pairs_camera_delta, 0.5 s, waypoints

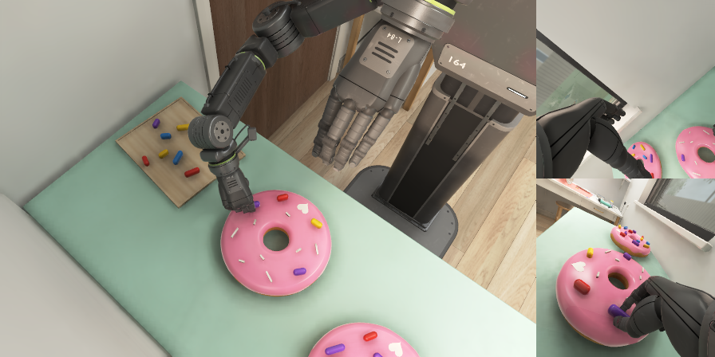R -42 59 909, 18 43 88, 31 83 -47, 1, tips 15 30 104, 14 49 105, 6 37 53, -9 36 47, -18 36 43. L 89 -62 447, 0 49 87, 63 -67 38, 81, tips 13 10 103, 18 -89 104, 3 -90 105, -11 -90 102, -24 -88 86. Base. Camera 1683, 1 -49 -87

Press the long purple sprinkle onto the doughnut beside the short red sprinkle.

R: position x=-2 y=-13 z=-16 rotation rx=-0.4 ry=-1.3 rz=+1.5 grip=+5 thumb thumb_x=+0 thumb_y=-4 thumb_z=+0 index index_x=+0 index_y=+4 index_z=+0 middle middle_x=+0 middle_y=+0 middle_z=+0 ring ring_x=+0 ring_y=-1 ring_z=+0 little little_x=+0 little_y=+0 little_z=+0 | L: position x=-2 y=+1 z=+0 rotation rx=+0.1 ry=+0.1 rz=+0.0 | base forward=+0 left=+0 turn_left=+0.0
